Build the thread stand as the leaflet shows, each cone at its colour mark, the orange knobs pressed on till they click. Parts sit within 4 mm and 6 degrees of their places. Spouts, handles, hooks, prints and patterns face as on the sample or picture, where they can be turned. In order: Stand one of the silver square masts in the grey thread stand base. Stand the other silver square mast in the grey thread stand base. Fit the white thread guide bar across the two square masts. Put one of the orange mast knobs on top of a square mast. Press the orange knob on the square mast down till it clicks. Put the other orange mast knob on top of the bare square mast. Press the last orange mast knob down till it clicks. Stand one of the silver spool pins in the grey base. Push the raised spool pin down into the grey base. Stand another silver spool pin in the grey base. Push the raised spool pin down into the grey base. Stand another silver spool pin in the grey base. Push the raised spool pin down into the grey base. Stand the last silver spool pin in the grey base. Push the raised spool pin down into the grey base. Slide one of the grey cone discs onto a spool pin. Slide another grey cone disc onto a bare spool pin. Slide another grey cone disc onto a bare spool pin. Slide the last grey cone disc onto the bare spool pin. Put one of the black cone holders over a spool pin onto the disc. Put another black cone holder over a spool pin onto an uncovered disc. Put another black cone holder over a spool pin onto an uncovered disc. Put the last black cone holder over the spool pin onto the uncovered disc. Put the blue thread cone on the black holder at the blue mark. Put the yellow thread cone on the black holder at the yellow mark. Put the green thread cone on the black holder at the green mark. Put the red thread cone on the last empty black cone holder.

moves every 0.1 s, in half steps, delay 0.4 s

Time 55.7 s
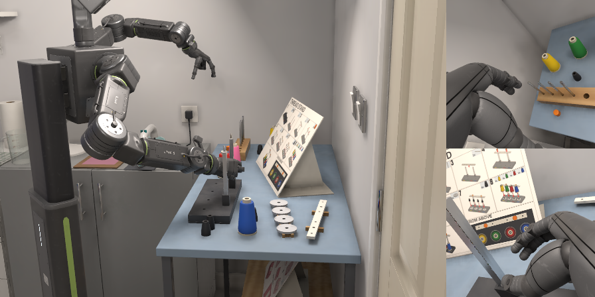C514 R502620652511549587599501487027t513520604i520559605m505559605r492534555l483532550e421573571 L478557776500600500419500441080t513511603i520411604m505410605r492466555l482468550e387508789

R499504518
hold
hold
Rt500503500i500497500m500497500
Rt500505500i500495500m500495500
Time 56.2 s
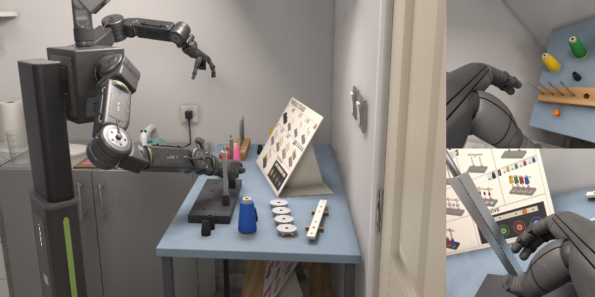C514 R503623658511549586599501487027t513520604i520559605m505559605r492534555l483532550e422580575 L478557776500600500419500441080t513511603i520411604m505410605r492466555l482468550e387508789

Ri500495500m500495500
Rt500504500i500495500m500495500
Rt500504500i500495500m500495500
Rt500504500i500495500m500495500
Rt500504500i500494500m500495500
Rt499504500i500497500m500499500
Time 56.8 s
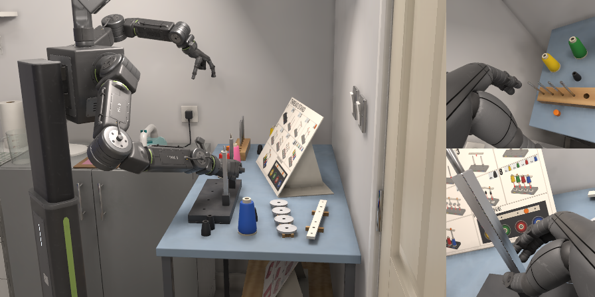C514 R503623658511549586599501487018t513524604i520554605m505554605r492534555l483532550e422580575 L478557776500600500419500441080t513511603i520411604m505410605r492466555l482468550e387508789

Rt500503499i499497499m500498499
Rt501511496i498494497m500495497r500500498l500500499
Rt502518492i498490496m499491495l500500498
Rt502520492i498489496m499490495r500500497
Rl501500498
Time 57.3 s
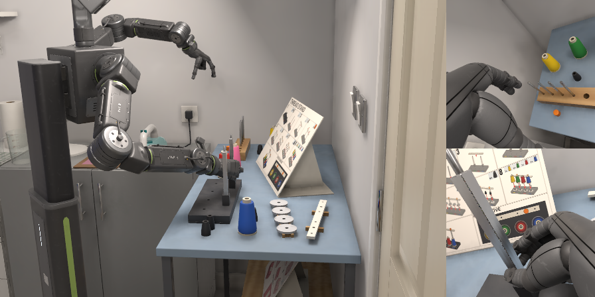C514 R503622658511549586599501487009t513528605i520549606m505550606r492534555l483532550e422580575 L478557776500600500419500441080t513511603i520411604m505410605r492466555l482468550e387508789

R497500497502500499500r500500498l501500498
R497500497505500497500r500500498
Rr500500498l500500498
hold
Rr499500498l500500498
Rt501515495i498492497m500493497r500500498
Rt500505498i499497499m500498499r500501500l501500500
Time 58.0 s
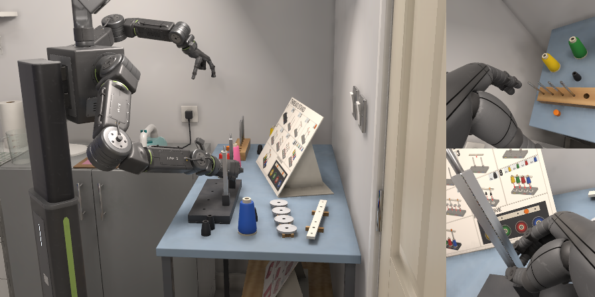C514 R503623658512547587599500487007t513529604i520549605m505549605r492534551l483533546e422581576 L478557776500600500419500441080t513511603i520411604m505410605r492466555l482468550e387508789

Rt500499500i500501500m500501500r500500501l500500501
Rt500499500i500501500
Rt500498500i500502500m500502500
Rt500498500i500502500m500502500
Rt500494500i500506500m500506500r500500501l500500501
Rt500495500r500500502l500500502
Rl500500502
Rr500500502l500500502
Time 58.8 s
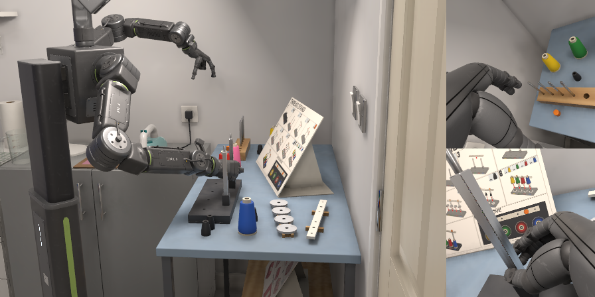C514 R503623658512547588599500487013t513526604i520552606m505552605r492534550l482533546e421581576 L478557776500600500419500441080t513511603i520411604m505410605r492466555l482468550e387508789

Rr500500502l500500502
hold
Rr500500502
Rl500500501
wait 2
R495494488
R494490476
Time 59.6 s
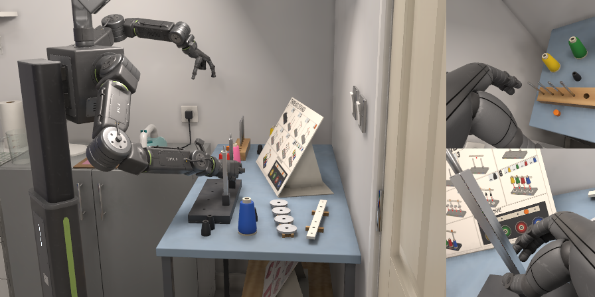C514 R503623658512547588599500487022t513522604i520557606m505557605r492533555l482532550e421581576 L478557776500600500419500441080t513511603i520411604m505410605r492466555l482468550e387508789

R492482462
R491472456500502500500t500497500i500503499m500503500
R492450462t500492500i500508499m500508500
R493426473t500492500i500508500m500508500
R495412486
R497406495
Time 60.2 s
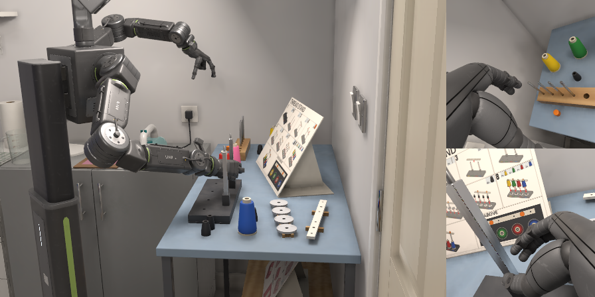C514 R502620653512547587599500487023t513521604i520557606m505558605r492533555l482532550e420575573 L478557776500600500419500441080t513511603i520411604m505410605r492466555l482468550e387508789

R498406499i500501500e487468488
R498392501e474488497
R498376501e470502502
R493370502e476506504
R493374502e486514506
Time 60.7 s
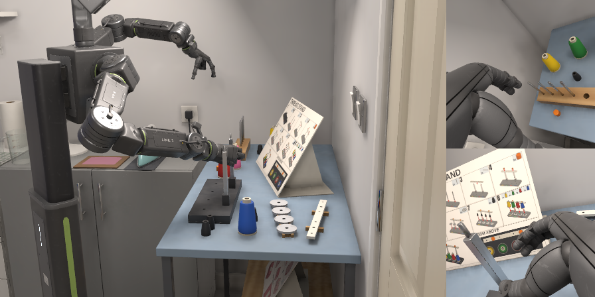C514 R502604649513547587599500486039t513514604i520565605m506565605r492533555l482532550e419564567 L478557776500600500419500441080t513511603i520411604m505410605r492466555l482468550e387508789

R493400502e494518507
R496428501e500518506
R496458501e502516507
Re501508502
hold
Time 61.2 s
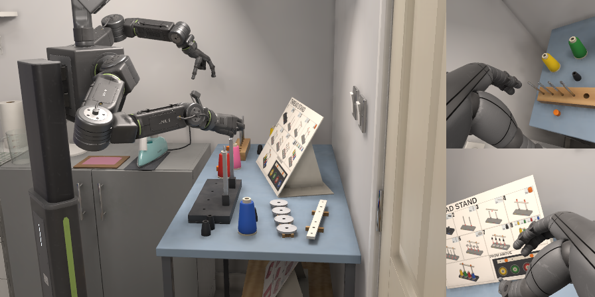C514 R502580649512548587599500486040t513513604i520566605m506566605r492533555l482532550e414565568 L478557776500600500419500441080t513511603i520411604m505410605r492466555l482468550e387507789

hold
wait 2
R503502497
R520510487496504499500e513512506
R545524471491508495500e522524510
R577542453485512494500e537538516
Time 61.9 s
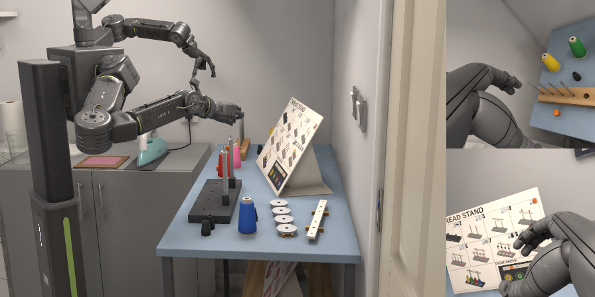C514 R502575649512547587599500486040t513513604i520566605m506566605r492533555l482532550e414567569 L478557776500600500419500441080t513511603i520411604m505410605r492466555l482468550e387508789

R605562436479516494500e554548523
R630582422472518496500e571556530
R645602409463520500500e584560540
R651616403455518504500e597556548
R648626400450516509500e605548554
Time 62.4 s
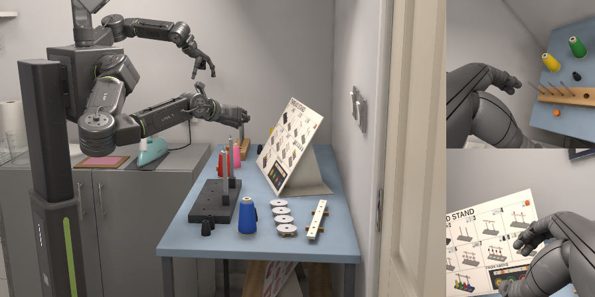C514 R511579644517551584598497482040t513513604i520566605m506566605r492533555l482532550e420571571 L478557776500600500419500441080t513511603i520411604m505410605r492466555l482468550e387508789

R638626397445514512500e611536556
R624620397443512518500e611524558
R607606397442510521500e607510556
R586590399446506522500e600498552
R564572404450504524500e587488545
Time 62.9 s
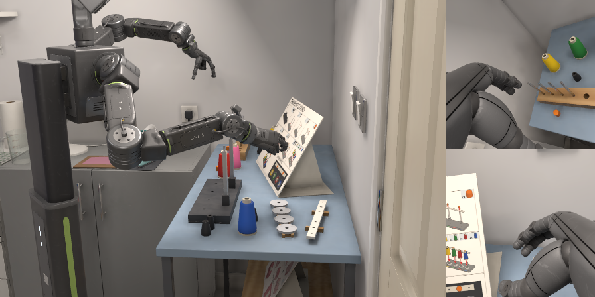C514 R541602625524572565596493473040t513513604i520566605m506566605r492533555l482532550e439582580 L478557776500600500419500441080t513511603i520411604m505410605r492466555l482468550e387507789

R545554413457504521500e572484539
R528536427464504519500e558482531
R515522444473502515500e542486522
R508510465
hold
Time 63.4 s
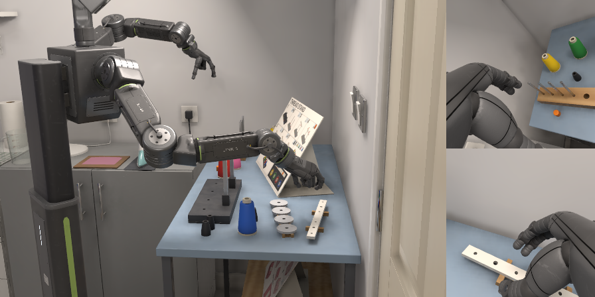C514 R561623604514593534596496471040t513513604i520566605m506566605r492533555l482532550e458582589 L478557776500600500419500441080t513511603i520411604m505410605r492466555l482468550e387507789

hold
hold
hold
R496510501
R496526501498500499500
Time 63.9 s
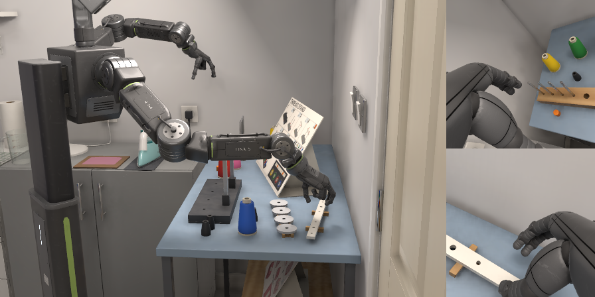C514 R564628595506598521595500470040t513513604i520566605m506566605r492533555l482532550e463580592 L478557776500600500419500441080t513511603i520411604m505410605r492466555l482468550e387508789

R496544501
R496556501498502501500t500503500i500497500m500497500
R498554499t500505500i500495500m500495500
R496544501i500495500m500495500
R498526501t500504500i500495500m500495500
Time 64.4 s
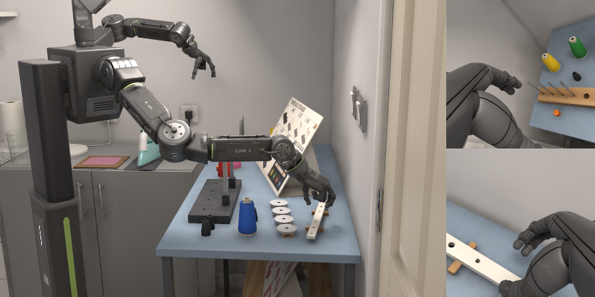C514 R564631595506598520595500470040t513513604i520566605m506566605r492533555l482532550e463581593 L478557776500600500419500441080t513511603i520411604m505410605r492466555l482468550e387508789

R496512501t500503500i500495500m500495500
Rt500503500i500495500m500495500
Rt500503500i500495500m500495500
Rt500504500i500495500m500495500
Rt500504500i500494500m500495500
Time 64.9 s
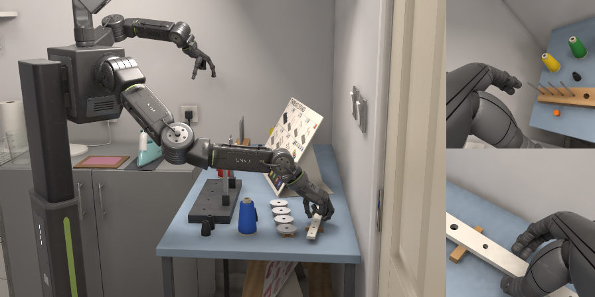C514 R564640594506598519595500469026t513519604i520558605m505558605r492533555l482532550e465583597 L478557776500600500419500441080t513511603i520411604m505410605r492466555l482468550e387508789

Rt500499500i500496500m500499500
Rt500504499i500498499m500498499
Rt500510497i499497498m500497498r500500498l501501498
Rt501513497m500496498
Ri499495498m499495498r500500497
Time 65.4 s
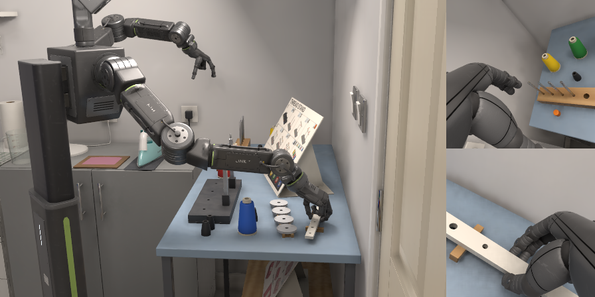C514 R564640595506598519595500469019t513520605i520552606m506553606r492533555l482532550e465583597 L478557776500600500419500441080t513511603i520411604m505410605r492466555l482468550e387508789

R498492499l500500498
R498482499t501510498r500500498
R495464503502498499500r500500498l500500498
R487442509502496499500
R474426520502490499500i499495499r500500498l501501498
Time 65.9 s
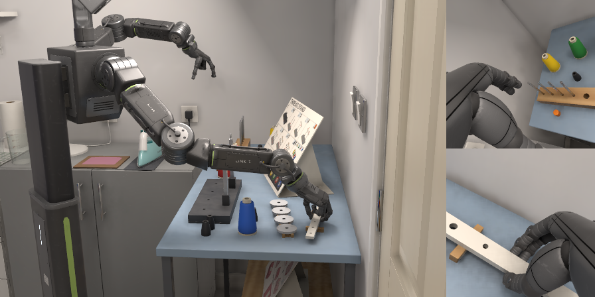C514 R564640594506598519595500469018t513522604i520553605m505553605r492533552l482533547e465583597 L478557776500600500419500441080t513511603i520411604m505410605r492466555l482468550e387508789

R457416534501486498500
R438424551500480500500
R419440567500476500500r500501498l500500498
R410456577500472500500
R407468582502470501500
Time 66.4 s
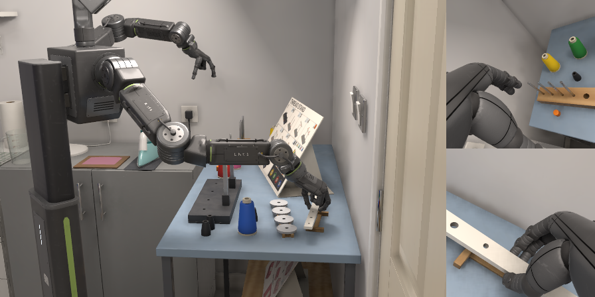C514 R561629597506598520596500473018t513522604i520553605m505553605r492533550l483534545e460581591 L478557776500600500419500441080t513511603i520411604m505410605r492466555l482468550e387508789

R417474589502468501500
R434478604501466502500r499501499l500501500
R453478616499468502500
R465476625502470501500
R471474621502474501500e530494512
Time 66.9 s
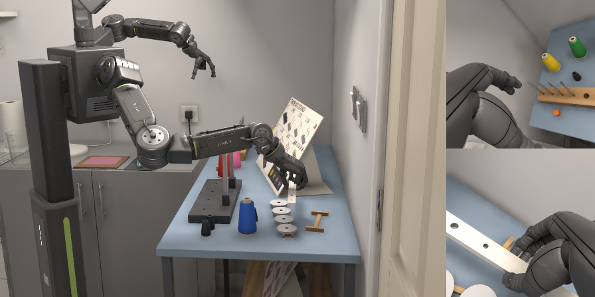C514 R544620612503598521600499492018t513522604i519553605m505553605r492534548l482534543e447583584 L478557776500600500419500441080t513511603i520411604m505410605r492466555l482468550e387508789

R472474608502478501500
R475476584502484501500
R479482561502488501500
R485486537
hold
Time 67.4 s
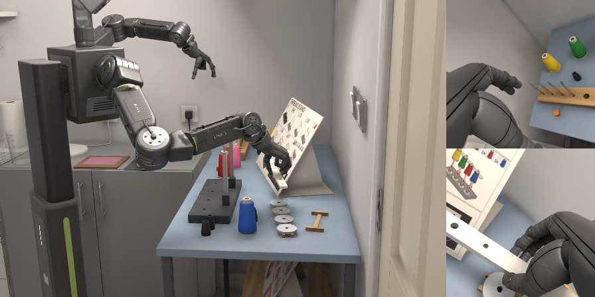C514 R536615637498598520599500513018t513522604i519553605m505553605r491535547l482535543e450582585 L478558776500600500419500441080t513511603i520411604m505410605r492466555l482468550e387507789

hold
R495498503
hold
hold
hold
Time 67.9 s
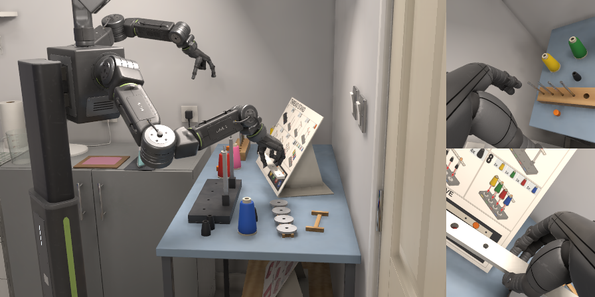C514 R534613644497598521599500517018t513522604i519553605m505553605r491535547l482535543e452582586 L478557776500600500419500441080t513511603i520411604m505410605r492466555l482468550e387507789

hold
R498494499 L496494501
R498482499t500510497r500501500e504482499 L496484501e502486501
R498464499e504464501 L496466501e502468501
R496446501e502448501 L496448501e502452499
R496434501e504440499 L496434499e502442499
R496430501e504440499 L496430499e502440499
R498434499e504440501 L498434499e502442499
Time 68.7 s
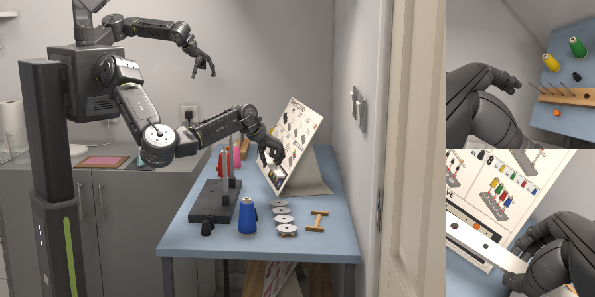C514 R534610644497598521599500517018t513522604i519553605m505553605r491536547l482535543e452580586 L478554776500600500419500441080t513511603i520411604m505410605r492466555l482468550e387505789

R498438499e504442501 L498440501e502444499
R498442499e502444501 L498446501e502446499
R496446501e501448502 L496450501e502448501
R496458501e499450504 L496458499e504452501
R496474501
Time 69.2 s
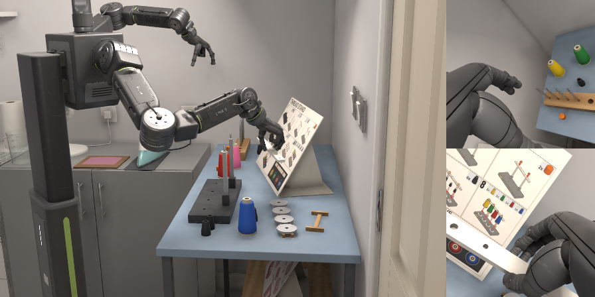C514 R534598644496598521599500517018t512522604i519553605m505553605r491536547l482535543e453568586 L478542776500600500419500441080t513511603i520411604m505410605r492466555l482468550e387493789

L496488501
hold
hold
hold
hold
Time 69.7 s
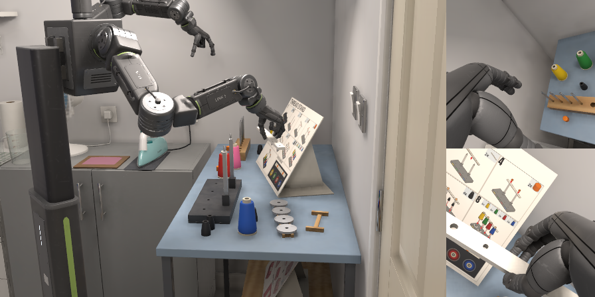C514 R534591644497598521599500517018t512522604i519553605m505553605r491536547l482535543e452560586 L478535776500600500419500441080t513511603i520411604m505410605r492466555l482468550e387485789

hold
B501500494
B502499484
B503499472
B504498461
B505497450
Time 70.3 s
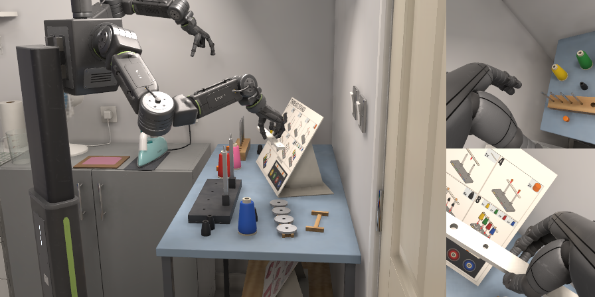C514 R534591643497598521599500516018t512522604i519553605m505553605r491536547l482535543e452560586 L478535776500600500419500441080t513511603i520411604m505410605r492466555l482468550e388485789

B506497442
B507497435
B508496429
B508496424
B508496422
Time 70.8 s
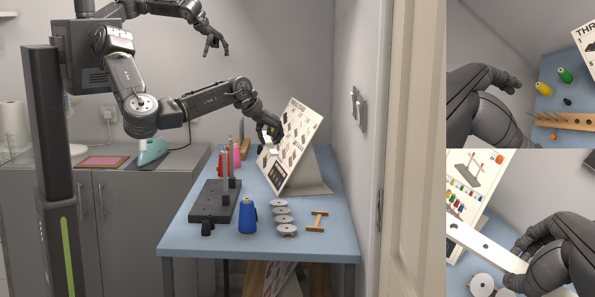C514 R530591619500598521600500500018t512522604i519553605m505553605r491536547l482535543e440560575 L496535758500600500411500455080t513511603i520411604m505410605r492466555l482468550e409485786

B509496422
Rm500496499 B509496424
B508496427
B507496432
B506497439
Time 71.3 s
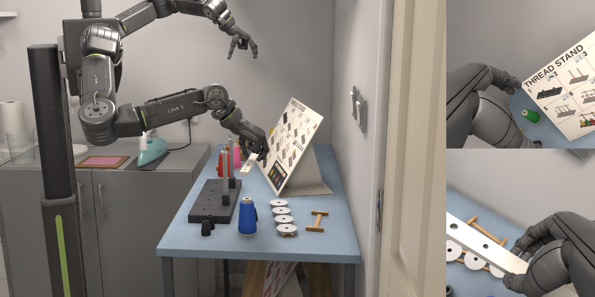C514 R514591577506598521596500472018t512522604i519553605m505553605r491536547l482535543e415560561 L520535721500600500402500482080t513511603i520411604m505410605r492466555l482468550e444485772

B505497447
B505498457
B504499467
B502499479
R499496504 B501499490
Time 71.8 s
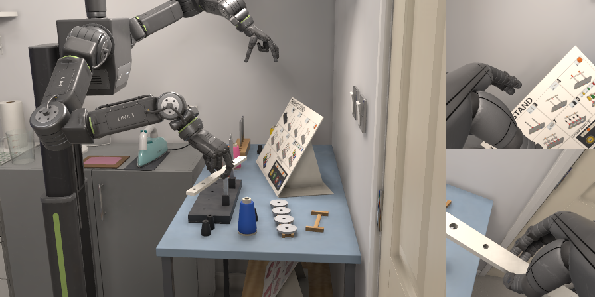C514 R490591546511598519586500450018t512523604i519553605m505553605r491536547l482535543e390560555 L532535684500600500400500506080t513511603i520411604m505410605r492466555l482468550e470485752

hold
hold
hold
hold
hold
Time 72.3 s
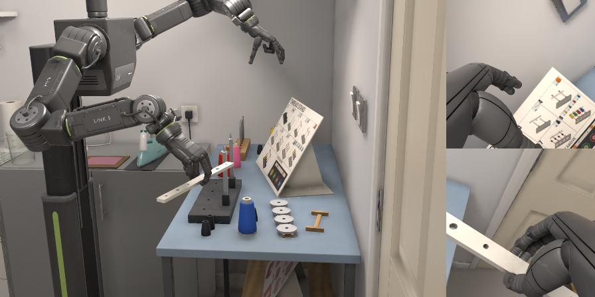C514 R482591539512598518582500443018t512523604i519553605m505553605r491536547l482535543e383560554 L534535673500600500401500513080t513511603i520411604m505410605r492466555l482468550e477485746

L498500501
L494504498499502502500
L486514490499508504500
L477528479496516507500e515532498
L466544466495524509500e521550500
L456558455492530512500e525570501
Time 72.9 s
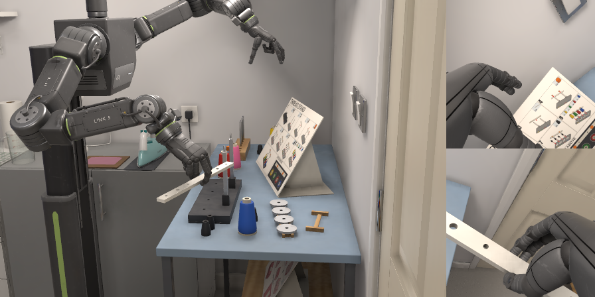C514 R483591539512598518583500444018t512523604i519553605m505553605r491536547l482535543e383560554 L533535673500600500401500513080t513511603i520411604m505410605r492466555l482468550e477485746

L445566445489536516500e528586497
L434570440485542519500e524600503
L423572439481546517500e522618502
L417570442474548518500e515632506
L413564447470546517500e504640507
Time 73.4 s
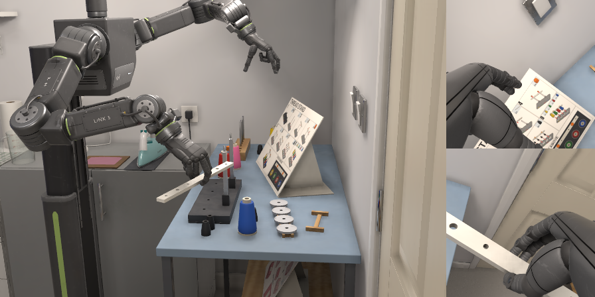C514 R483591539512598518583500444018t512523604i519553605m505553605r491536547l482535543e383560554 L527544665492600498405493530080t513511603i520411604m505410605r492466555l482468550e481495745

L415558456465544513500e489654511
L420550466462540510500e475656516
L431542481459534505500e457658519
Rt501510498i499494498m500494498 L439540496458528501500e439658525
L451536513459520497500e422654526
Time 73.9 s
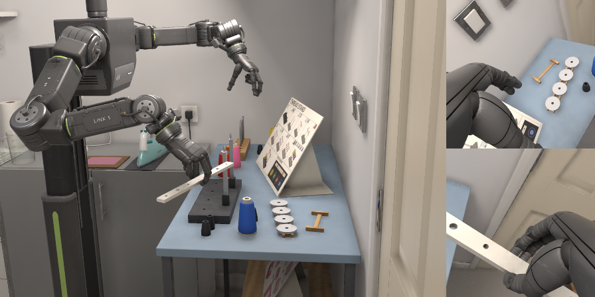C514 R483591539512598518583500444018t512523604i519553605m505553605r491536547l482535543e383560554 L508559652477596484423492563080t513511603i520411604m505410605r492466555l482468550e483521747

L462536531462512494500e407644530
L473538546465504490500e393630533
L479542561470496488500e383614534
L484546572478490488500e378596535
L486550581485488486500e377580532
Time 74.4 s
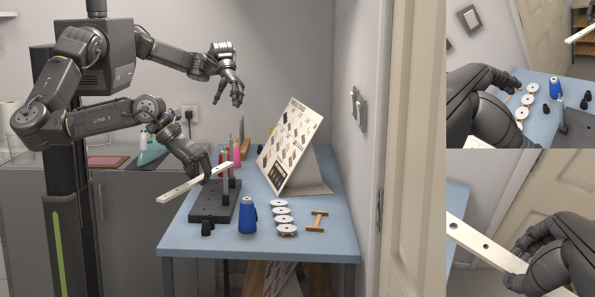C514 R483591539512598518583500444018t512522604i519552605m505553605r491536547l482535543e383560554 L498566651473589465434509575080t513511603i520411604m505410605r492466555l482468550e471552752

L489550586492486485500e379562531
L486550587498484485500e384548530
L487546586502484486500e393534528
L484544579506486487500e404522525
L485538570508488488500e419514521
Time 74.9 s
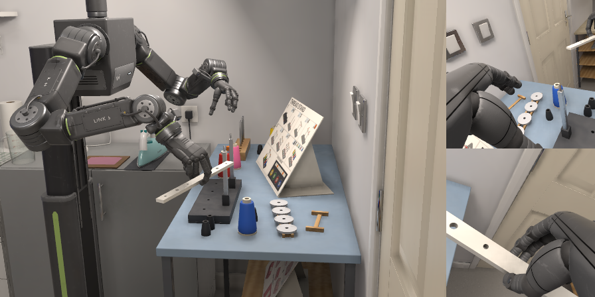C514 R482591539512598518583500444018t512522604i519552605m505553605r491536547l482535543e384560554 L495576666485585449432528567080t513511603i520411604m505410605r492466555l482468550e447572759

L486530558509490490500e433508517
L489522547507494491500e451504513
L491514533505496495500e467502507
L495508519e482500503
Le494500500
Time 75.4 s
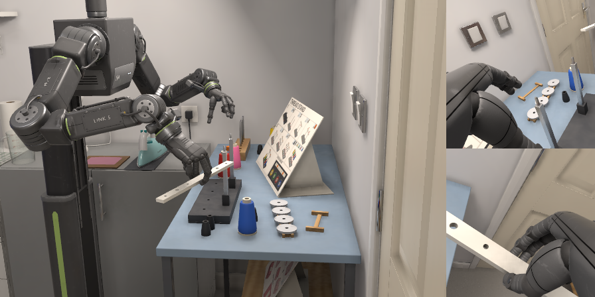C514 R482591539512598518583500444018t512522604i519552605m505553605r491536547l482535543e384560554 L493584680497587451428532562080t513511603i520411604m505410605r492466555l482468550e427577764

hold
hold
hold
hold
hold
Rt502511497i500495499m500495498 L497498503
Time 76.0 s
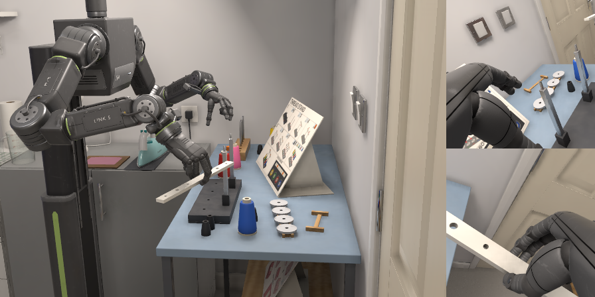C514 R483591539512598518583500444018t512522604i519552605m505553605r491536547l482535543e384559554 L493585684499588453428532562080t513511603i520411604m505410605r492466555l482468550e423577765

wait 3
R501496513
R503494526
R509488550500498500500
R515482573500496500500
R527476588500492500500e528492489
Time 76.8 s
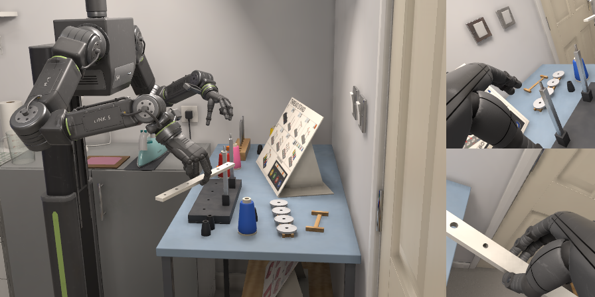C514 R483591539512598518583500444018t513522604i520553606m505553605r491536547l482535543e384559554 L492585684499588453428532562080t513511603i520411604m505410605r492466555l482468550e423577765

R538472596498490499500e541480480
R549482586498490499500e557486482 L498500501
R558496576500490500500e566500493
R556504584500488500500e568500496
R549502601501484498500e567496498
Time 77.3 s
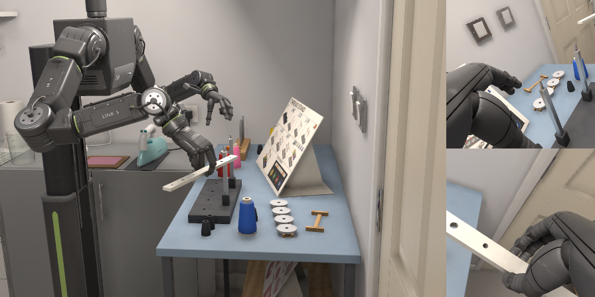C514 R487588553511598517584500446018t513522604i520553606m505553605r491536547l482535543e388559553 L492585684499588453428532562080t513511603i520411604m505410605r492466555l482468550e423577765

R535492620501482498500e564484493
R523484633501480498500e568480494
R514478639500478500500e570476494
R507476641500478500500e577480500
R505474640500478500500e583480506
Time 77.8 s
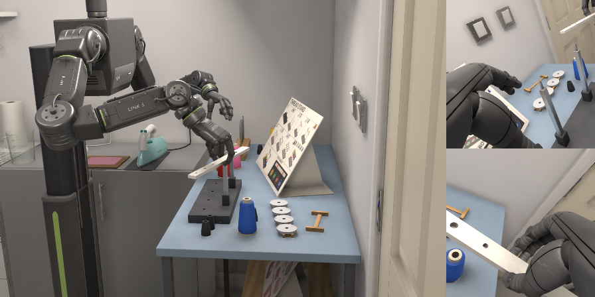C514 R498587572510598518589500454018t513522604i520553606m505553605r491536547l482535543e401558552 L493585684499588453428532562080t513511603i520411604m505410605r492466555l482468550e423577765

R502474642500478500500e589484514
R500474641500478500500e595484524 L498498501
R500476643500478500500e605468525
R497482645500478500500e615448528
R497490640498480499500e619436535
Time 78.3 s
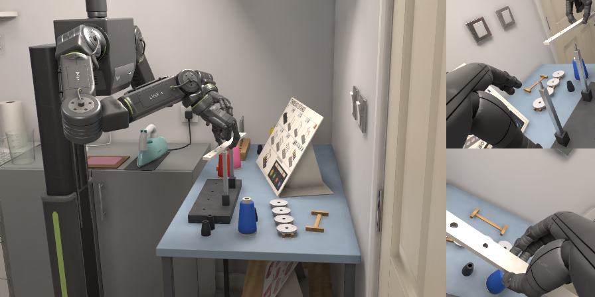C514 R500583600507598518595499468018t513522604i520553606m505553605r491536547l482535543e417554552 L492585684499588453428532562080t513511603i520411604m505410605r492466555l482468550e423577765

R496504626498484501500e605448541
R496516605498486501500e585468546
R497520578500490500500e560482539
R496518553e538492529
R496510528
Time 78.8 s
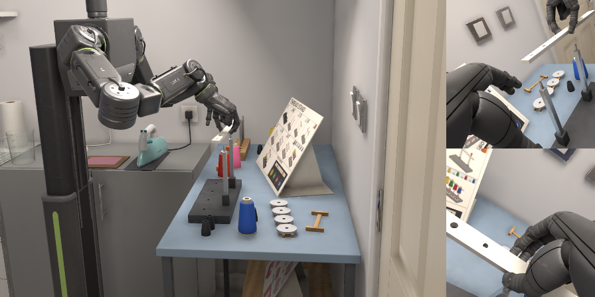C514 R500581629504598518598499481018t513522604i520553606m505553605r491536547l482535543e439546558 L492585684499588453428532562080t513511603i520411604m505410605r492466555l482468550e423577765

hold
hold
hold
hold
hold
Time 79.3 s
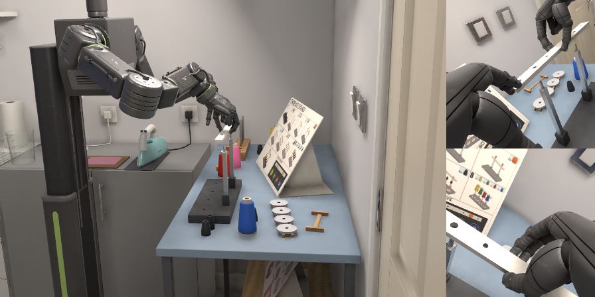C514 R500584640504598518599499485018t513522604i520553606m505553605r491536547l482535543e447544564 L492585684499588453428532562080t513511603i520411604m505410605r492466555l482468550e423577765

R498500499
R497500497
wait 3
Rt500510498i499494498
hold
R498500501500498500500
